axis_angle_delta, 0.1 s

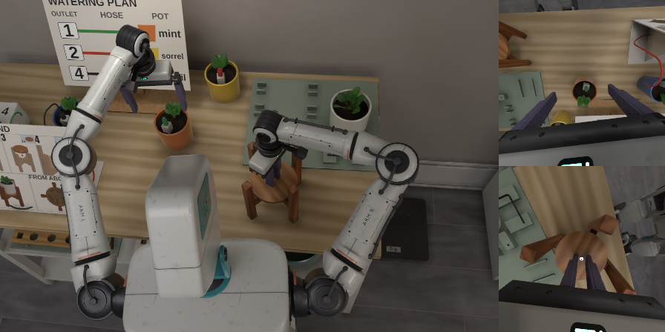R 411 -131 132, 0 0 -100, -82 58 0, 18. L 583 177 252, 0 0 -100, 0 100 0, 128. Base. Camera -232 -167 1354, 49 7 -87, 1 -100 -8

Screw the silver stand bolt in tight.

right position: 0.0 0.0 0.0; rotation: 0.00 0.00 1.00 27.3
left position: 0.0 -0.1 0.0
